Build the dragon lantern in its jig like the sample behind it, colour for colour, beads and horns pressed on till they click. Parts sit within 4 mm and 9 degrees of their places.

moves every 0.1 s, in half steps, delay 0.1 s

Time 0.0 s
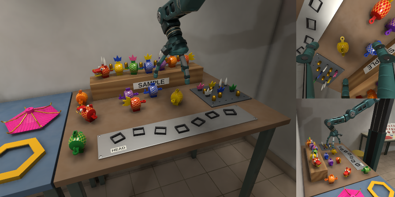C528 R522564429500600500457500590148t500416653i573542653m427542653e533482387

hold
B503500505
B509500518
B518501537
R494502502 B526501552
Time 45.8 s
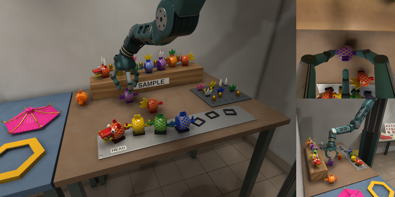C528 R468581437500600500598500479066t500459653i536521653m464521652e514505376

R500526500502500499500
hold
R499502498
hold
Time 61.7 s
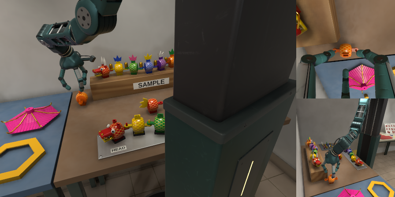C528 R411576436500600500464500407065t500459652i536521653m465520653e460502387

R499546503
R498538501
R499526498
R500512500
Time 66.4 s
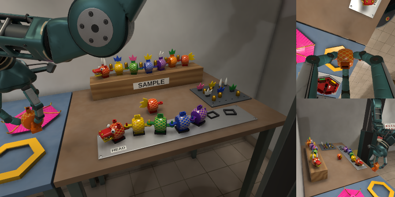C528 R412561349500600500513500401044t500468652i527515652m475515652e478504332

Ri490491496m509494497 B464498559
Rt500510497i490491496m509494497 B469498550
Ri490491496m509494497 B476499540
R499502503i490491496m509494496 B483499529
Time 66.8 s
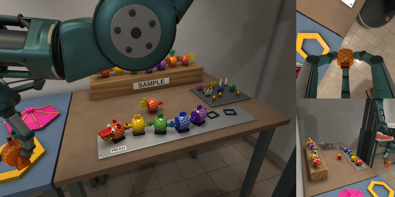C528 R423561319500600500530500405044t500468652i527515652m475515652e492504313

R498502505i490491496m509494496 B490499516
Ri490491496m509494496
Ri490490496m508494497 B500499496
Ri490490496m508494497 B500499488
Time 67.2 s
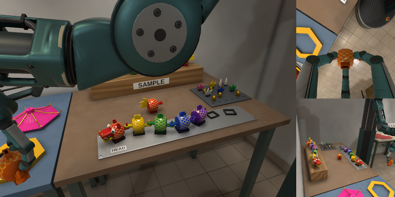C528 R426561313500600500534500406044t500468652i527515652m475515652e497504308

Ri490490496m508494497 B500499480
Ri490490496m508494497 B500499473
R503498501i490490496m508494497 B499499467
Ri490490496m508494497 B499499461
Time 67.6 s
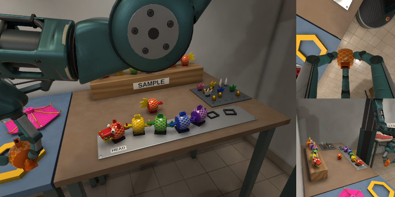C528 R426561322500600500527500404044t500468652i527515652m475515652e497504312

R499500503i490490496m508494497 B499499453
R499500503i490490496m508494497 B499499447
Ri490490496m508494497 B499499442
Ri490490496m508494497 B499499437
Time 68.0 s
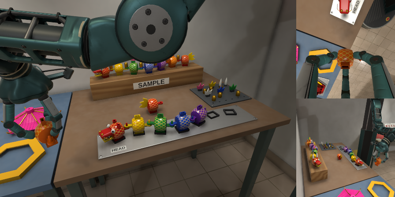C528 R429561342500600500513500401044t500468652i527515652m475515652e498504321

R503500501i490490496m508494497 B499499432
Ri491490496m508494497 B499499429
R501500502i491490496m508494497 B499499425
Ri491490496m508494497 B498499421
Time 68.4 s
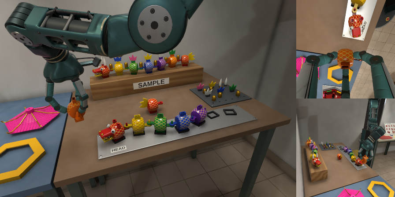C528 R439561369500600500493500400044t500468652i527515652m475515652e501504334

Ri490490496m508494497 B498499418
Ri491490496m508494497 B498499417
Ri491490496m507494497 B498499415
R500498500500502500500i491490496m507494497 B498499414
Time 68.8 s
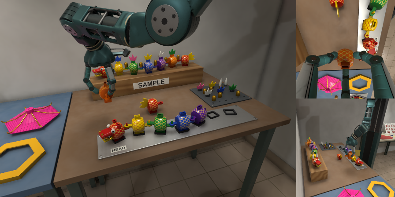C528 R457561397500600500469500405044t500468652i527515652m475515652e509504348

Ri491490496m507494497 B498499414
Ri491490496m507494497 B498499415
Ri491490496m507494497 B498499415
R502500499i491490496m507494497 B498499417
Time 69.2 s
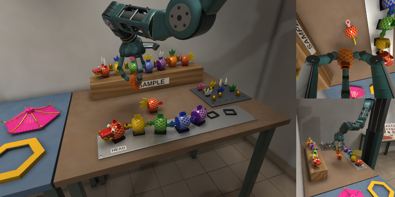C528 R483561422500600500445500416044t500468652i527515652m475515652e520504360

Ri491490496m507494497 B498499420
Ri491490496m507494497 B498499423
Ri491490496m507494497 B498499427
Ri491489496m507494497 B497499430
